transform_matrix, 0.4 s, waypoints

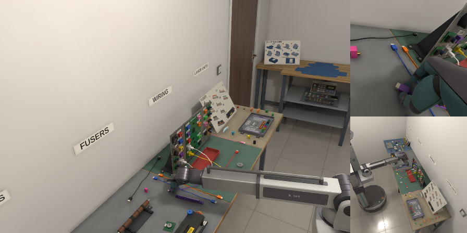R 865 -39 866, 22 10 -97, 44 -90 0, 0, tips 16 35 121, 16 64 122, 7 33 72, -8 29 66, -18 31 58. Base. Camera 373 1015 1964, 34 -81 -47, -93 -35 -6
matrix: 0.871 0.440 0.219 0.865 0.428 -0.898 0.103 -0.039 0.242 0.004 -0.970 0.866; gripper: 0.000; thumb: 0.016 0.035 0.121; index: 0.016 0.064 0.122; middle: 0.007 0.033 0.072; ring: -0.008 0.029 0.066; little: -0.018 0.031 0.058
base: 0.000 0.000 0.000

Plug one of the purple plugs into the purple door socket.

matrix: 0.872 0.438 0.220 0.865 0.426 -0.899 0.101 -0.040 0.242 0.006 -0.970 0.865; gripper: 0.005; thumb: 0.016 0.030 0.122; index: 0.016 0.066 0.122; middle: 0.007 0.032 0.071; ring: -0.008 0.029 0.065; little: -0.017 0.031 0.058
